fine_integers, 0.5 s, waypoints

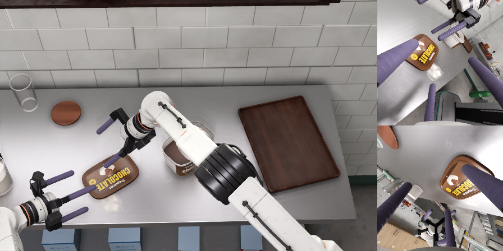R 823 -196 87, 41 47 -78, -33 -72 -61, 116. L 773 -37 100, -13 -93 -34, -60 -20 77, 116. Camera 81 265 1463, 38 -41 -83, -73 -69 1
82340,-19639,8711,-24363,6148,-4043,11600,77302,-3730,9975,17988,-6975,3174,11600

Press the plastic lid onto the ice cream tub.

83581,-24338,5628,-26709,3808,-3669,11600,77833,-5542,7840,17822,-7430,2855,11600
